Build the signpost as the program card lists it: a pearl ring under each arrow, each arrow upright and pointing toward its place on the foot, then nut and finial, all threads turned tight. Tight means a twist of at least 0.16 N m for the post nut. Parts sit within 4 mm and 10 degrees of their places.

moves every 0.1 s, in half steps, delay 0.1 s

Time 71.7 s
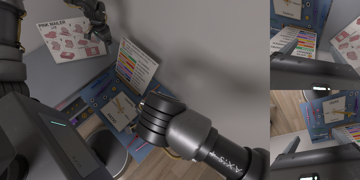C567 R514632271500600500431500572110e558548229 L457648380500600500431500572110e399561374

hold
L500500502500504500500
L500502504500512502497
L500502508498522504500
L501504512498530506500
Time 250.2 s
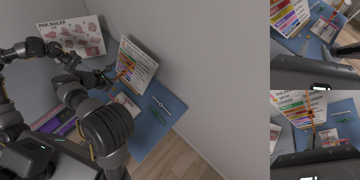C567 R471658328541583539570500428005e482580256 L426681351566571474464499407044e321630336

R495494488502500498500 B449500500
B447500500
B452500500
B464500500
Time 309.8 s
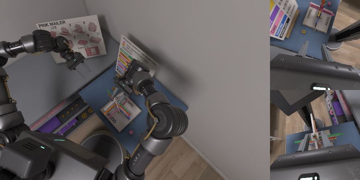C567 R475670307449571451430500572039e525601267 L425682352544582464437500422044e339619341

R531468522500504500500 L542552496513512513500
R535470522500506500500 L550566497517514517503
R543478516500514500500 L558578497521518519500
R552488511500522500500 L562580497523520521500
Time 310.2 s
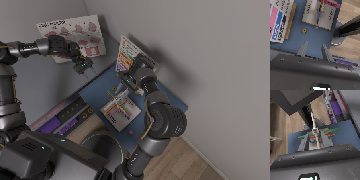C567 R482664311447571453434500575039e524599266 L435695352531590470429501429047e356619344

R560500505500530500500 L562580495525520521500
R566510503500534500500 L564582495525520519500
R566530501500536500500 L564582497525518517500
R564546501500536500500 L564580497525518517503
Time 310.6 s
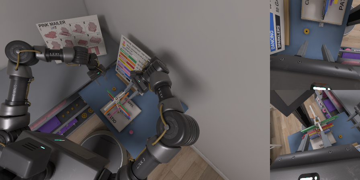C567 R495666312438571467453500588039e536602259 L448712351514598483420501440047e381622343

R560558503500534500500 L560572497525518515500
R554560503500530500500 L552564499523516513500
R540550502500522500500 L538550500517512511500
R526536501500516500500 L528536499512510507500
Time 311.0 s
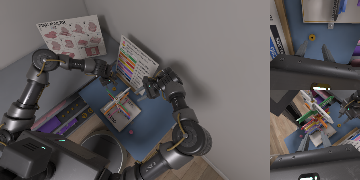C567 R506678313432570481472500596039e548611254 L459725351502600497414500450050e402627338

R514518501 L514518499
R504506500
R498500500500500498500 L498498502502500500500
L500498500
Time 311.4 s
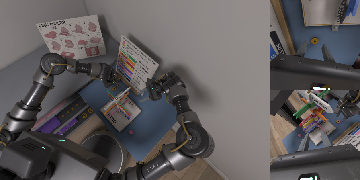C567 R508680313431570483476500597039e549612253 L461727351501600500412500452050e406629337

hold
hold
L500516502
L498530502
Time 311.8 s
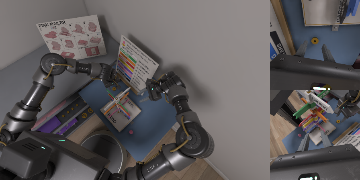C567 R508680313431571483476500597039e549612253 L461728351500600500412500452050e406629337

L496540502
L498540502
L500538500
L502532500
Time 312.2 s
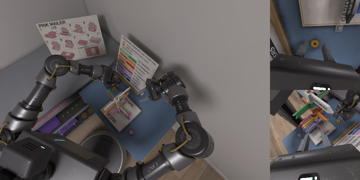C567 R508680313431571483476500597039e549612253 L461736352500600500412500452050e407635338

L500518500
hold
hold
hold
L500500500500500500460
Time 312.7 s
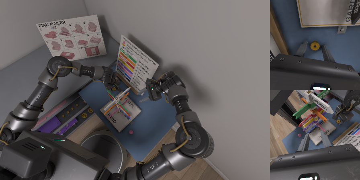C567 R507680313431571483476500597039e549612253 L461739352500600500412500452050e408637338

L500500500500500500460
L500500500500500500460
L500500500500500500463
hold
